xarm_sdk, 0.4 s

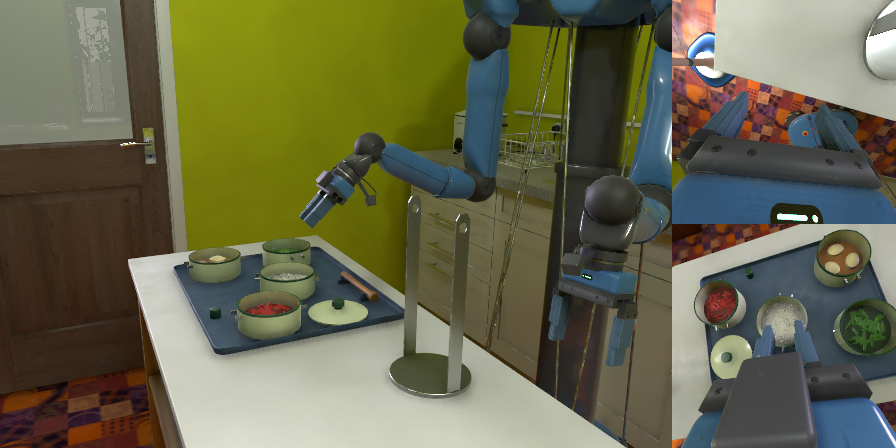R 482 -437 178, 61 -33 -72, -48 -88 0, 30. L 570 244 117, 16 -1 -99, -32 -95 -4, 94. Base. Camera 1426 502 533, -72 -65 -27, -67 74 0
right.set_servo_cartesian([481.7, -436.6, 178.3, -179.9, -44.0, -29.0])
right.set_gripper_position(269)
left.set_servo_cartesian([570.2, 244.5, 117.2, -177.6, -9.2, -19.0])
left.set_gripper_position(850)
base.move(0.0, 0.0, 0.0)

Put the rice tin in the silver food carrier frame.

right.set_servo_cartesian([481.2, -435.7, 140.2, -179.9, -44.0, -29.0])
left.set_servo_cartesian([570.5, 245.3, 79.3, -177.6, -9.2, -19.0])
base.move(-0.1, -0.2, 0.0)
